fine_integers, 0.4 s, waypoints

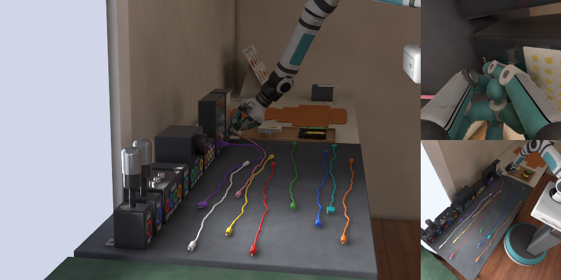R 721 -301 42, 67 0 -74, 23 -95 21, 16, tips 0 14 124, 3 -7 147, -1 15 149, 15 -12 101, 22 8 78. Base. Camera 359 1984 519, 19 -96 -21, -98 -19 0
72087,-30125,4239,27968,4397,10808,1626,0,1440,12411,264,-686,14680,-100,1490,14919,1498,-1177,10134,2247,785,7849,0,0,0

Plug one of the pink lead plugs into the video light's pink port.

72956,-30104,4598,27863,4509,10995,2538,0,2842,10144,1946,566,14755,1050,344,14538,1201,-1734,9333,1987,641,9377,-1,2,1
